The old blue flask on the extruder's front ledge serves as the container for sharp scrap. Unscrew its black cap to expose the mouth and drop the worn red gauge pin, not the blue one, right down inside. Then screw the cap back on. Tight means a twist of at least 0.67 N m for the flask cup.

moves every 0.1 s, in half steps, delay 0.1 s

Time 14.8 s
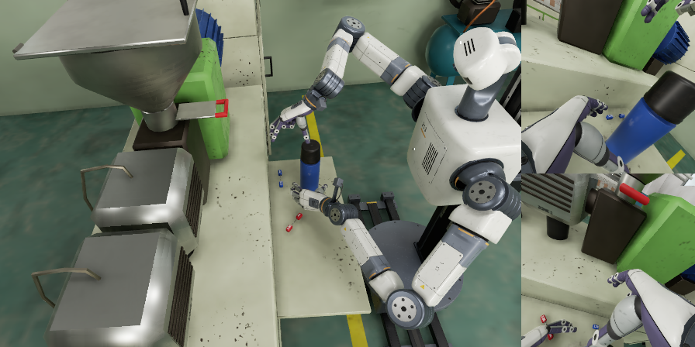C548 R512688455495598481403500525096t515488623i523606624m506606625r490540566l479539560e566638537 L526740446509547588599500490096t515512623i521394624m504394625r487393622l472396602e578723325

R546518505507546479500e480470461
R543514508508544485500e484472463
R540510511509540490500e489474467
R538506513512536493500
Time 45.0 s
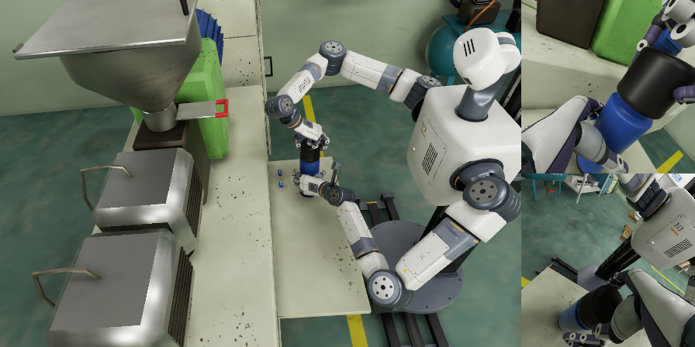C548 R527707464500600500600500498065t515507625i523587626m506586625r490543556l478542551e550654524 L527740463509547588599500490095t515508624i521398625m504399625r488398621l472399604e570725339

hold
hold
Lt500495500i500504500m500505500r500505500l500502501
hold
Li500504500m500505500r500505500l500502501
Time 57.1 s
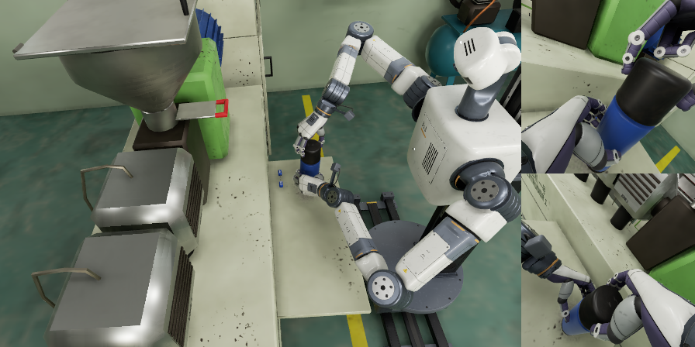C548 R528709465501600501412501452065t518506624i523586625m505584625r490543556l478541551e580651553 L528739462512547587599500486061t512489624i522412626m504415625r488421621l473417610e568722337

L500500500500500500500
Lm500513498r500503500
Lt512458489r500506500
Rt506548488 Lr500504500
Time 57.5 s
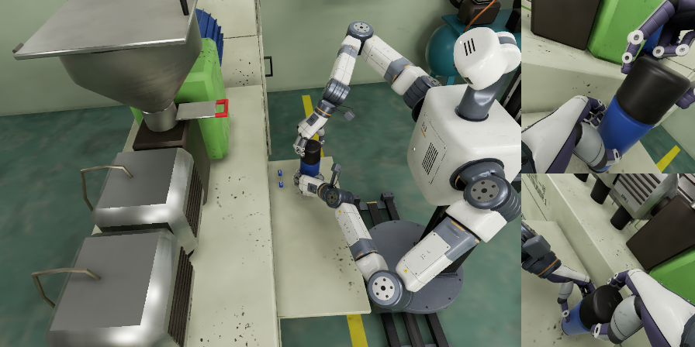C548 R528709465501600501412501452065t517506624i523586625m505585625r490543556l478541551e580651553 L528740462512548587599502485061t513489624i522412626m504415625r488421621l473417610e568722337

L500500502t510466493i498522498m500511498r500498500
L501500506501496496500t504486499i499508500m500504500r500498500
L500500510t500501500i500499500m500499500l500499500
Rt505548488 L502502511501496496500t500502500i500497500m500497500r500497500l500497500
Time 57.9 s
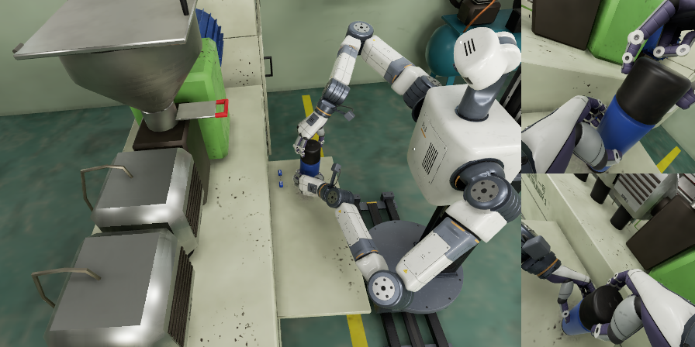C548 R528709465501600501412501453065t517506624i523586625m505585625r490543556l478541551e580651553 L527740462511547587599501487064t512491624i522411626m504414625r488419621l473417610e569723337

Lt501504500i500495500m500495500r500495500
Lt503517499i500484499m500484500r500484500l500490498
Lt503517499i499487499m500484499r500485500
R497504503 L499500504t502510500i499496500m500491500l500491497
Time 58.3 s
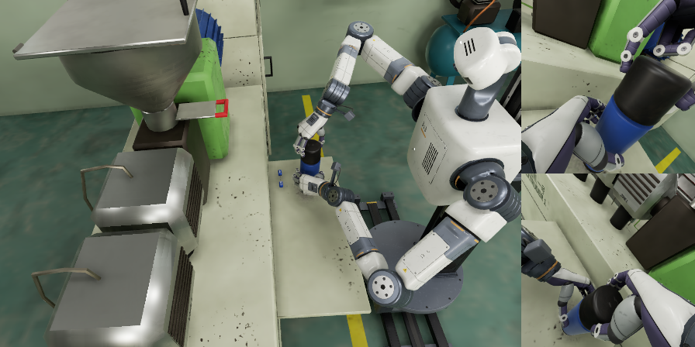C548 R528709465501600501412501453065t517506624i523586625m505584625r490543556l478541551e580651553 L528740464511547588599500488093t514506624i522396625m504399625r488405622l472407608e569724339

R496506509496498499500t503548488m501479495 L500500510t501499501i499505501m500503500r500497500l500495498
R497506514494498499500 L498500516t500495501i500505500
R496506516494500499500 L500500518i500502499
L500500516i500499498
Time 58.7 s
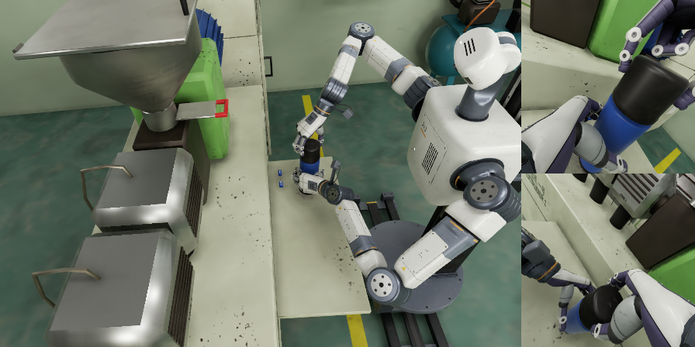C548 R527709467502600499412501453065t517506624i523586625m505584625r490543556l478541551e583653555 L527740466511547588599500488086t515504624i521405627m504402625r488402622l472402606e569725341

R499504504t501548488i498476497m501479495 L501500515500500498500i500497497
L500500508
R500504498498498500500 Li500498499
hold
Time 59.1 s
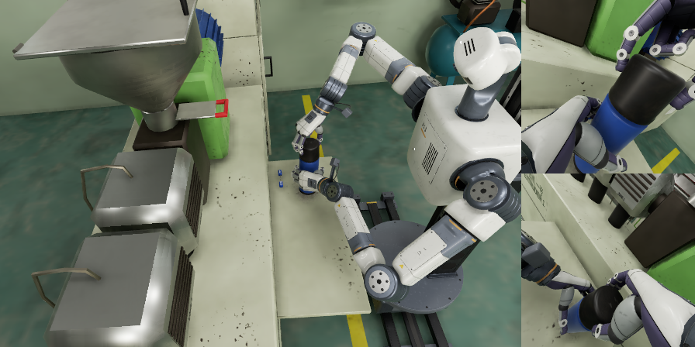C548 R527709468501600498412500453065t515506624i523586625m505585625r490543556l478541551e584653556 L528740468511547588599499488087t515504624i521402625m504402625r488402622l472402606e568725343

Li500501501
hold
L498502500t500495500i500506500m500505500r500505500l500504502
R500504498498500500500 L497502497
L495502497i500505500m500505500r500505500l500504502
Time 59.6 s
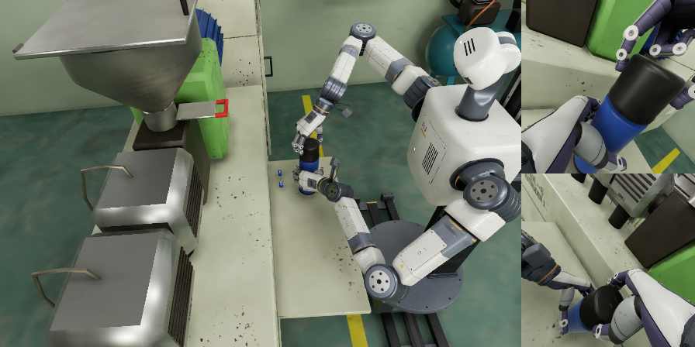C548 R527709468501600498412500453065t514506624i523586625m505585625r490543556l478541551e584653556 L528740468511547588599499488079t515500625i521407625m504406625r488406622l472405607e568725343

L497502497t500496500i500506500m500505500r500505500l500504502
Lt500496500i500506500m500505500r500505500l500504501
Lt500496500i500505500m500505500r500505500l500505501
Lt500496500i500499500m500501500r500505500l500504500
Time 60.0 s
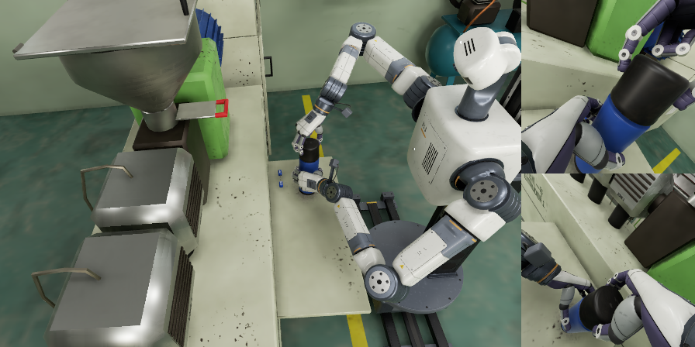C548 R527709468502600497412500453065t514506624i523586625m506585625r490543556l478541551e584653556 L527740468511547588599499488070t515496624i521412625m504411625r488412622l473413610e568725343

Lt500494500i500504500m500501499r500505500l500502499
R500502498500500500500 Lt501475499i500514500m500506500r500503500
R500502498500506500500 Lt503459493i500523498m500511499r500505500
R500502498498510500500 Lt503453489i499525497m500513498r500506500
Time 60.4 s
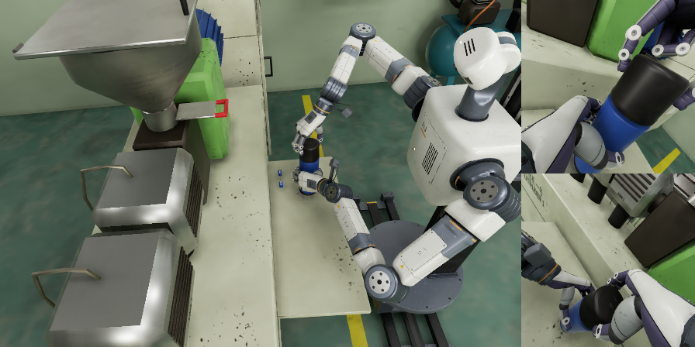C548 R527709468502600498411500455065t513506624i524586625m506585625r490543556l478541551e583653555 L527740468511547588599499488067t515494625i521413625m504412625r488413622l473416609e568725343

R500502500498512500500 Lt503453489i499526497m501514498r500507500l500501500
R500502500500510500500 Li499527497m501515498
R500502500500510500500 Li499527496
R500502500500510500500 Lt504454488
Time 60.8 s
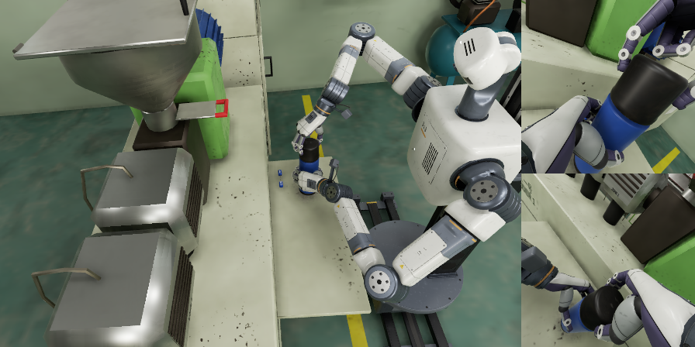C548 R527709467501600497408500461064t510507624i524586625m506586625r490543556l478541551e582653555 L527740468512547588599499487066t515493625i521413625m504412625r487412622l473416609e568725343

R500502500500510500500t510547489m500476495
R500502500500510500500
R500502500500510500500t513547489i496476497
R500502502500508500500
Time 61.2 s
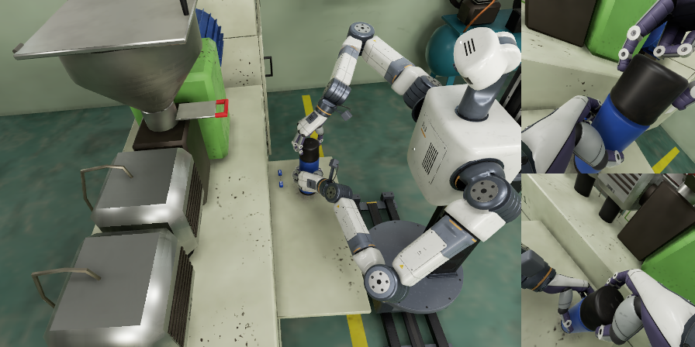C548 R527709467501600497406500466064t509507624i525585625m508587625r490543556l478541551e582652554 L527740468512547588599499487066t514493624i521413625m504412625r487412622l473417609e568724343

R500502502500510500500
Rt515547488
hold
hold
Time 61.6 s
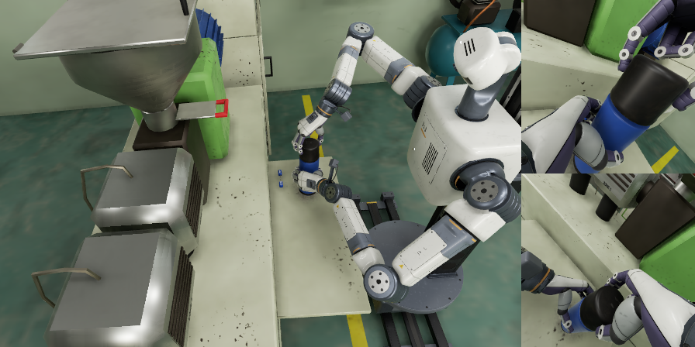C548 R527709467501600497405500469064t509507624i525585625m508587625r490543556l478541551e581652554 L527740468513547588599499486066t514493624i521413625m504412625r487412622l473417609e567724342

R500502502500510500500t517547488i495475496
R500502502498514500500
R498502501500514500500
R498502501500514500500t519548488m498475494
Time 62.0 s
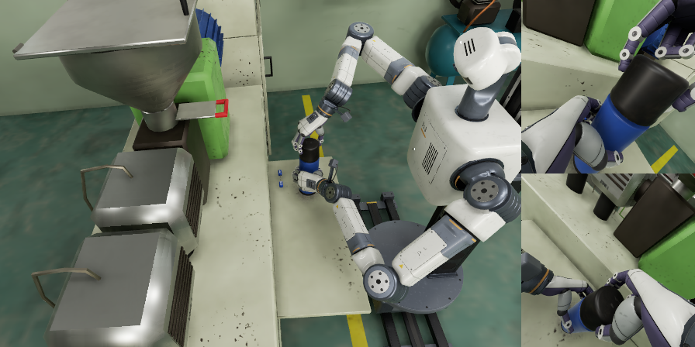C548 R527709467501600497404500472064t509507624i525585625m508587625r490543556l478541551e581652554 L527740468513547587599499486066t513493624i521413625m504412625r487412622l473417609e567723342

hold
Lt507454489r501507500
R500500502500500500500t521548487 L500500500500500500500
hold
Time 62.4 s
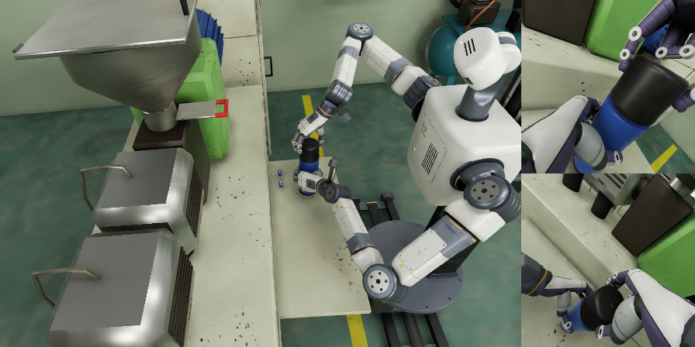C548 R527709467500600497404500473064t511507624i525585625m508586625r490543556l478541551e581652554 L527740467515547587599498484066t513493624i521413625m504412625r488411622l473417609e566722342

hold
Lt509454489m500515498
hold
R500500500500500500500t511528497i497486499m499487498
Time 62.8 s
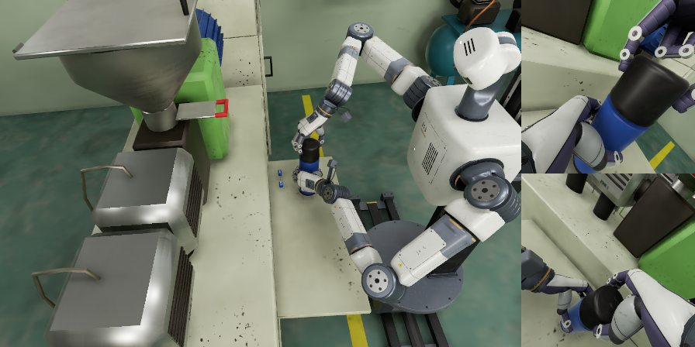C548 R527709467501600497404500471065t513506624i525585625m508586625r490543556l478541551e581652554 L527740467516547587598498482066t513493624i521413625m504412626r488411622l473417609e565721341

R500500500500490500500t501503500i500499500m500499500
R500500500500488502500t500498500i500502500m500502500
R500500500500494502500t500496500i500504500m500503500
Rt502489499i499508500m500508500r500499502l500499501
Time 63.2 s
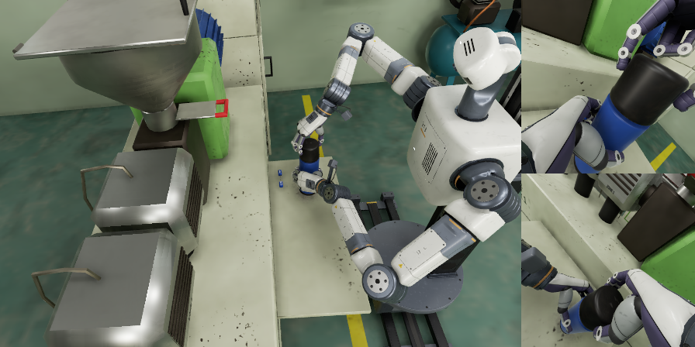C548 R527709467500600497407499464071t512503624i525589625m507589625r490543556l478541551e582653555 L527740468515547587599499484066t516493624i521414625m504412625r488413622l473417609e567723342

Rt502482498i499520498m500520500r500498504l500499503
Rt502486499i499516499m499521499l501498507
Rt501494500i499507499m499511499r500499506
Ri499498501m499498500l500500503 Lt502462493i499521498m500511499
